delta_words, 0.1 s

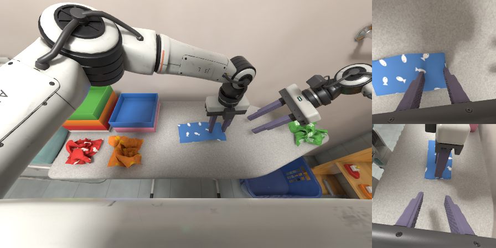R 263 393 277, -64 77 0, 0 0 100, 50. L 131 440 283, 0 100 0, 100 0 7, 44. Base. Head 0 55. Camera 1342, 0 82 57, 100 0 0

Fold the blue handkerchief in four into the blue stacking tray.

R right 0 tipaway 0 L left 1 down 3 near 1 tipaway 0 B500500500 E500500
